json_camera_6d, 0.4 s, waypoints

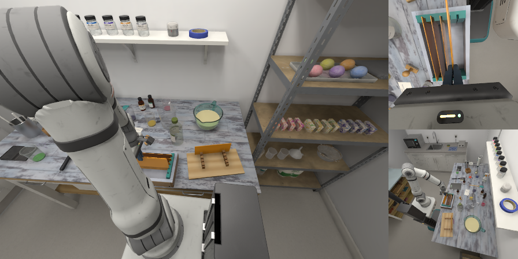R -253 133 677, 2 68 73, -8 73 -68, 2. Base. Head -84 47. Camera 757, 0 -68 -73
{"arm": {"position": [-0.253, 0.133, 0.677], "rotation": [0.997, 0.042, -0.068, -0.077, 0.729, -0.680], "gripper": 0.002}, "base": [0.000, 0.000, 0.000], "head": [-1.465, 0.820]}

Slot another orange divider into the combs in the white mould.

{"arm": {"position": [-0.258, 0.140, 0.686], "rotation": [0.996, 0.030, -0.081, -0.077, 0.730, -0.679], "gripper": 0.000}, "base": [0.000, 0.000, 0.000], "head": [-1.465, 0.820]}
